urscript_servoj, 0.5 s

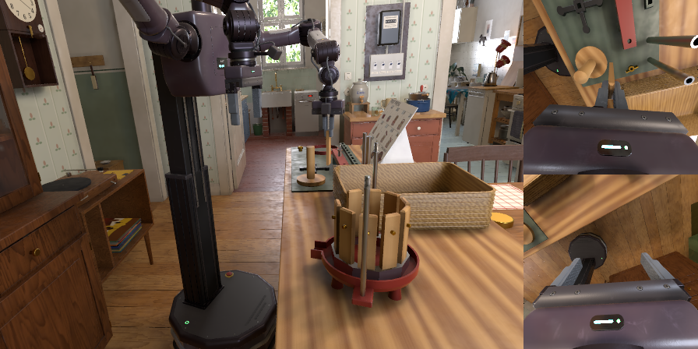R joints -17 122 15 122 -69 23 135, 392 -351 336, 0 0 -100, 0 -100 0, 110. L joints 98 26 -112 94 -71 5 68, 488 100 205, 0 0 -100, 100 0 0, 9. Torso joints 918. Base. Camera 777 -1074 447, -42 85 -31, 90 42 -6
servoj([-0.2954, 2.1356, 0.2666, 2.1230, -1.2069, 0.4096, 2.3607]) # right
rq_move(0) # right
servoj([1.7068, 0.4451, -1.9481, 1.6401, -1.2440, 0.0919, 1.1915]) # left
rq_move(235) # left
set_torso([0.918])
set_base([0.000, 0.000, 0.0000])

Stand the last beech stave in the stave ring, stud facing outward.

servoj([-0.2973, 2.1378, 0.2700, 2.1249, -1.2062, 0.4100, 2.3650]) # right
servoj([1.6379, 0.2704, -1.9043, 1.6157, -1.2524, 0.0439, 1.3266]) # left
rq_move(255) # left
set_base([0.000, 0.000, 0.0003])
